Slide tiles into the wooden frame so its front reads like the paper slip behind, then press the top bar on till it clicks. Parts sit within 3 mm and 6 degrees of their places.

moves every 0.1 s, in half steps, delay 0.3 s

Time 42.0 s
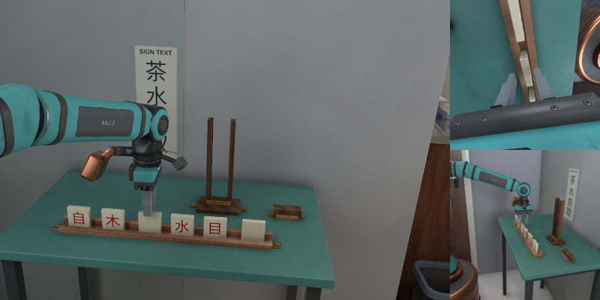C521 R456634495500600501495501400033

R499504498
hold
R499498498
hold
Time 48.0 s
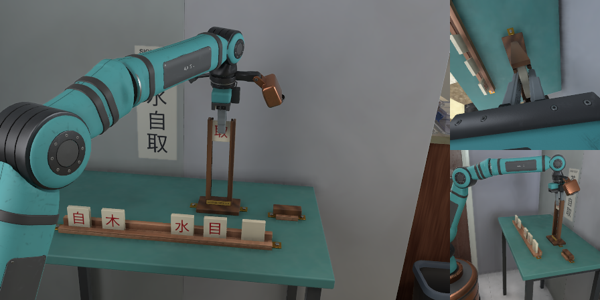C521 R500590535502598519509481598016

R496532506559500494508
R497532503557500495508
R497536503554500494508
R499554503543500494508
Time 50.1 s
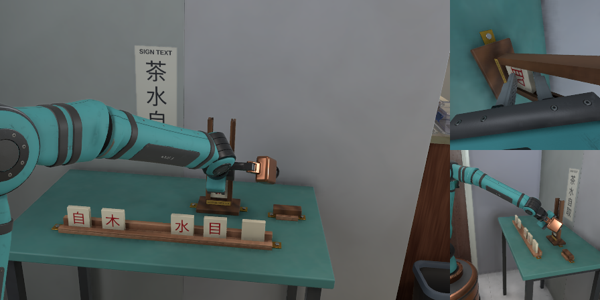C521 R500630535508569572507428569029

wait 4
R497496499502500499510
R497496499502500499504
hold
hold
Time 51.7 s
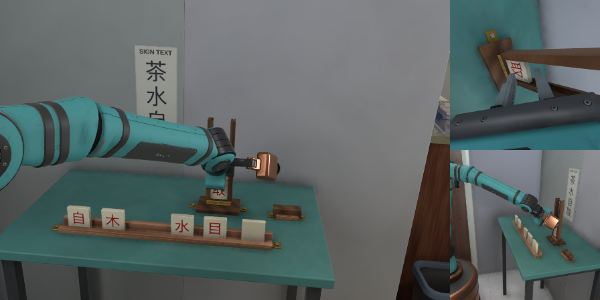C521 R499621527508568573507427568033

R367500451462498504500
R364506455460498504500
R364508459460500502500
R364510459460500502500
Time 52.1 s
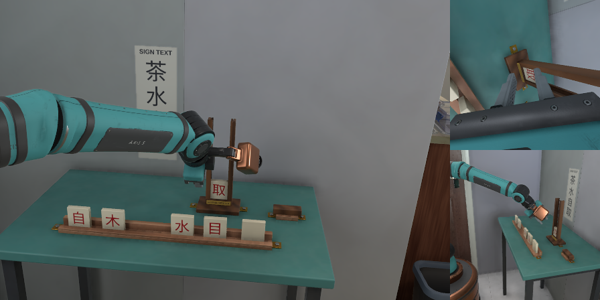C521 R481618517506578562508438578033

R363510462460500504500
R361512463460498504500
R362512465460498504500
R362514465460498504500
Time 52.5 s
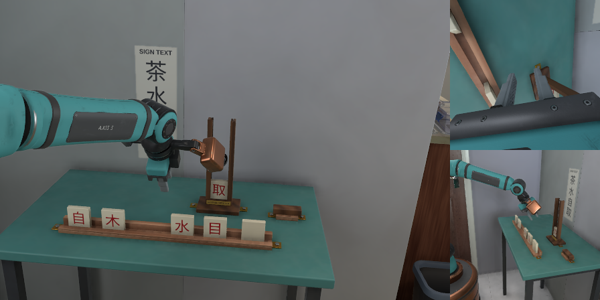C521 R462619511505589546508454588033

R362516465459500505500
R361518467459500505500
R366516469461500506500
R376516472467498506500
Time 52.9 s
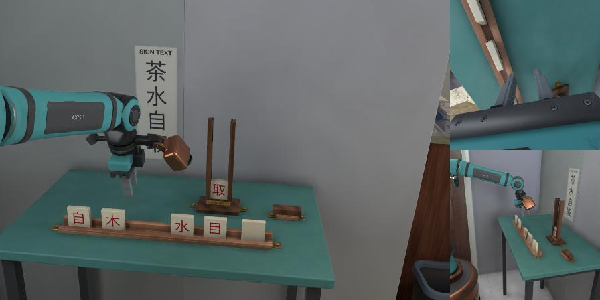C521 R440622505503597525509474596033

R396514476476498504500
R420514483484498503500
R447510488
R472506495
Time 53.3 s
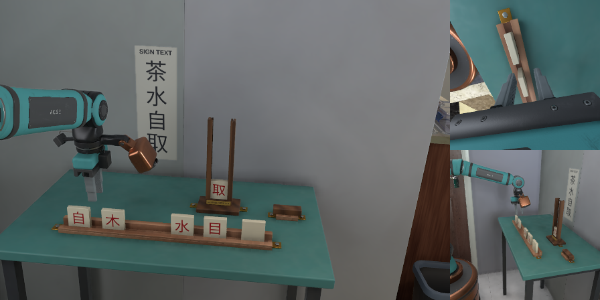C521 R419625500502600505509495599033

hold
hold
hold
hold
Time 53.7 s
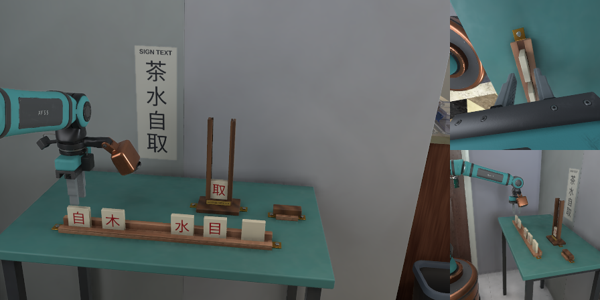C521 R410627499501600500509500600033

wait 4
R501514497
R501530497
R501546497
R499552498501500502500
R499548498
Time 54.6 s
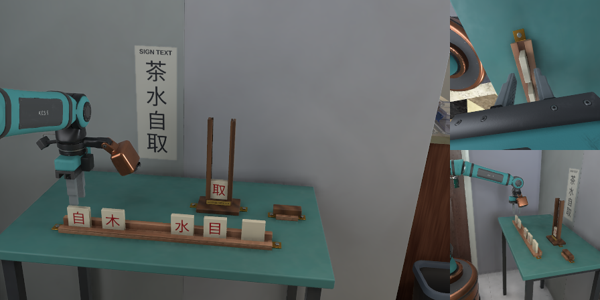C521 R410627499501600500509500600033

R499540498
R499526498
hold
hold
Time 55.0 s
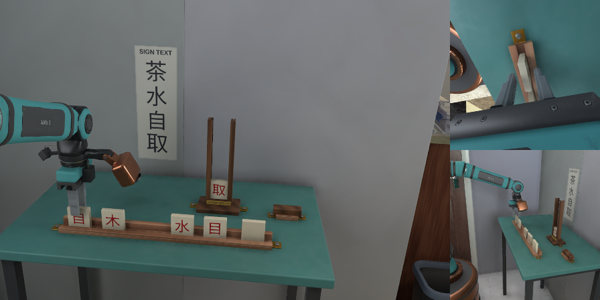C521 R410636499500600500509500600033

R501498497
hold
hold
R499498498500500500467
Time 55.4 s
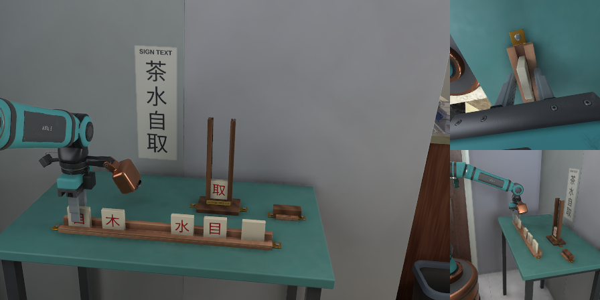C521 R410639499500600500509500600033

hold
hold
hold
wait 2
R499484498
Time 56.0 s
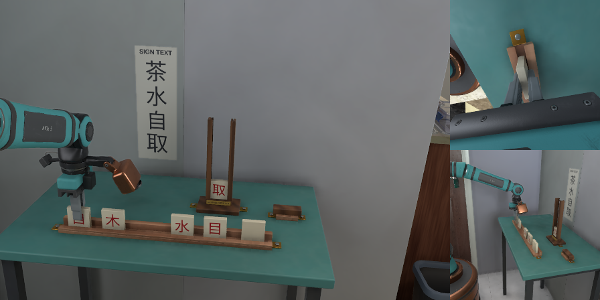C521 R410639499500600500509500600011

R501464497
R507432501
R520400506
R537380514
R555374522
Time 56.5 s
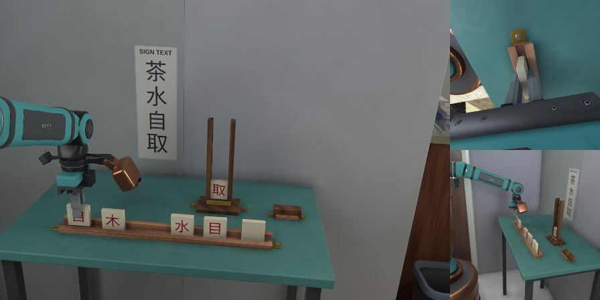C521 R410636499500600500509500600011

R571378528
R584386531
R593392533
R599398537
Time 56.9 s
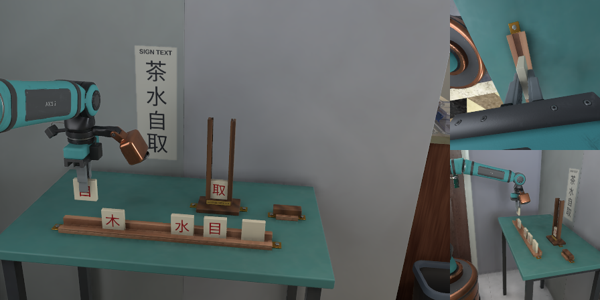C521 R416617501500600500509500600011

R605404539
R608410542
R613416542
R615422543
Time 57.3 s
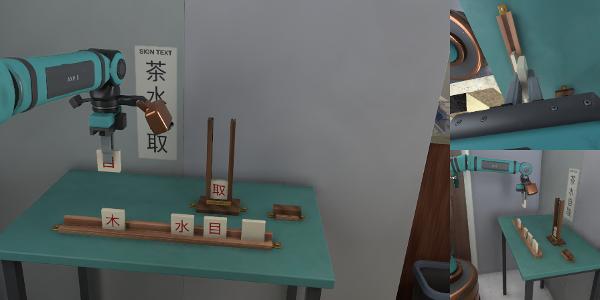C521 R431600507499600500509500600011

R620426543500502500500
R620432545
R623436546
R624444548
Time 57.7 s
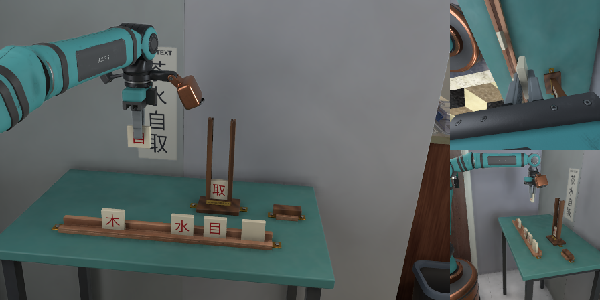C521 R452585515499600500509500600011

R627450549
R628458548501500497500
R626466547
R620474545
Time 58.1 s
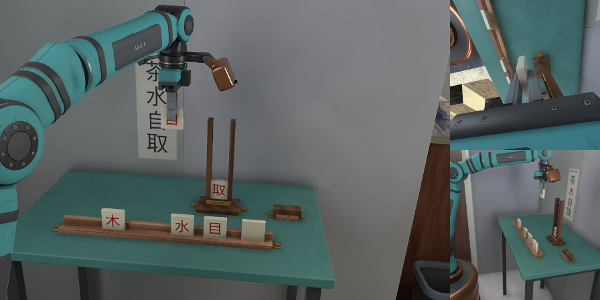C521 R473575524499600500510500600011

R605484539
R579492531
R552496519
hold
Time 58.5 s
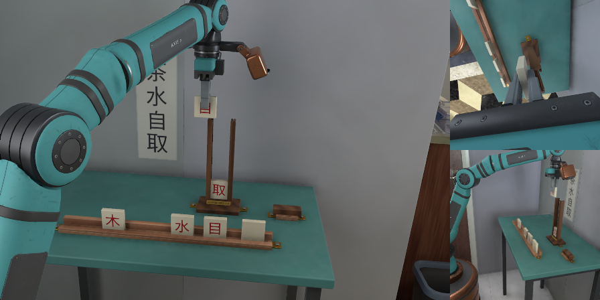C521 R491571530500600500510500600011

hold
hold
hold
hold
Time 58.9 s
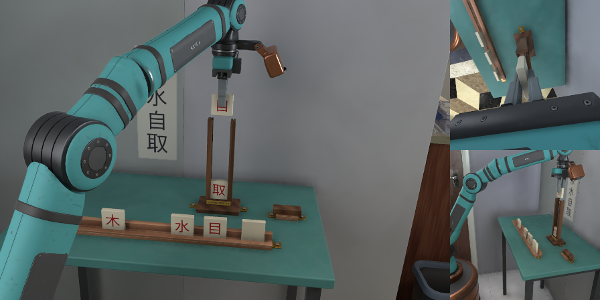C521 R500571534500600500510500600011

hold
R497496499
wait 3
R495506498500500500508
R495514498
R495522498
R497526497
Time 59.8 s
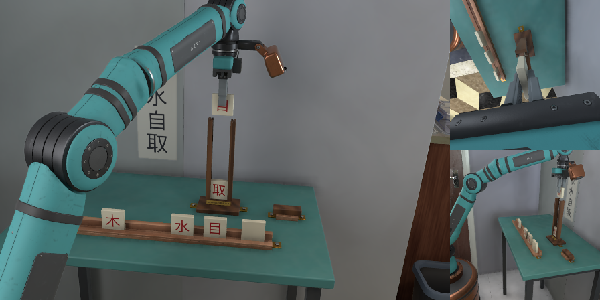C521 R500570534500600500510500600011

R497538497500500500508
R499548498
R497562499504500500500
R498566501513500499500
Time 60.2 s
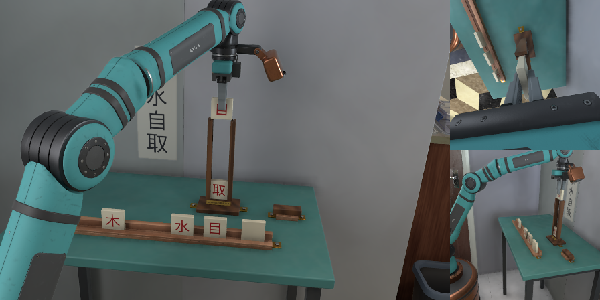C521 R500574534500600500510500600012

R496558502525500498500
R498546505536502497500
R497536508544502496508
R498534510550500495508
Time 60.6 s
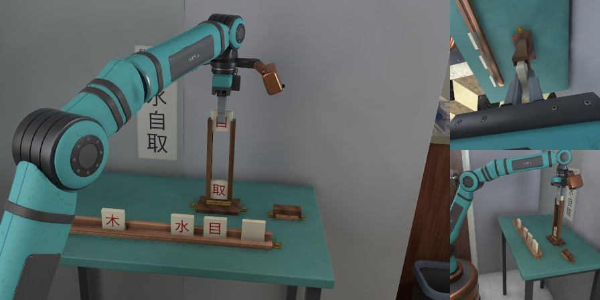C521 R500583534500600502510498600012

R498532510552500495508
R498530510554500494508
R499532507554500494508
R499530507554500494508
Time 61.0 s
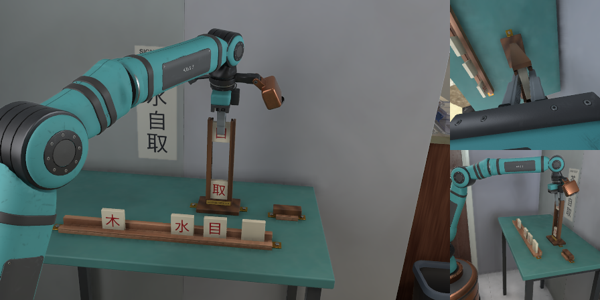C521 R500591535502597525510475596018

R498530505554500494508
R498530505552500495508
R497538503550500495508
R497548503544502496508
